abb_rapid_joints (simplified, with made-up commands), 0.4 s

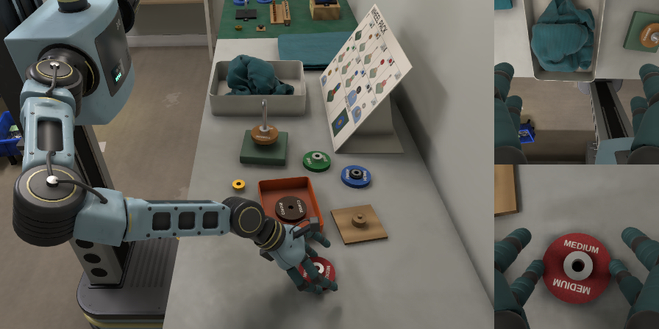R joints 70 77 -94 98 -133 29 -42, 579 -419 30, 71 -1 -71, -1 -100 0, 83, tips 19 -50 131, 19 49 131, -19 41 133, -19 -41 133. L joints 147 33 -127 75 -47 103 -59, 479 231 397, 0 0 -100, 0 -100 0, 112, tips 19 66 131, 19 -66 131, -19 -66 131, -19 66 131. Torso joints 651. Base. Camera 456 -877 716, -3 75 -66, 100 1 -3
T_ROB_R: MoveAbsJ [69.8,77.3,-93.9,97.8,-132.8,28.9,-42.3], v10, fine, tool0;
T_ROB_R: g_MoveTo 83.0;
T_ROB_R: Set_thumb [18.6,-49.7,131.1];
T_ROB_R: Set_index [18.6,49.5,131.1];
T_ROB_R: Set_middle [-18.6,40.9,132.8];
T_ROB_R: Set_ring [-18.6,-41.0,132.8];
T_ROB_L: MoveAbsJ [147.2,33.1,-127.1,75.3,-46.6,102.5,-58.6], v10, fine, tool0;
T_ROB_L: g_MoveTo 111.7;
T_ROB_L: Set_thumb [18.6,66.1,131.0];
T_ROB_L: Set_index [18.6,-66.1,131.1];
T_ROB_L: Set_middle [-18.6,-66.1,131.1];
T_ROB_L: Set_ring [-18.6,66.1,131.0];
Set_torso [651.4];
Set_base [0.0,0.0,0.0];

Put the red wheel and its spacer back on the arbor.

T_ROB_R: MoveAbsJ [70.8,78.1,-93.5,99.0,-131.4,30.2,-43.5], v20, fine, tool0;
T_ROB_R: Set_thumb [18.6,-49.8,131.1];
T_ROB_R: Set_index [18.6,49.8,131.1];
T_ROB_R: Set_middle [-18.6,29.1,133.1];
T_ROB_R: Set_ring [-18.6,-29.3,133.2];
T_ROB_L: MoveAbsJ [147.1,33.0,-127.1,75.2,-46.6,102.5,-58.6], v10, fine, tool0;
Set_base [-0.1,-0.1,0.0];
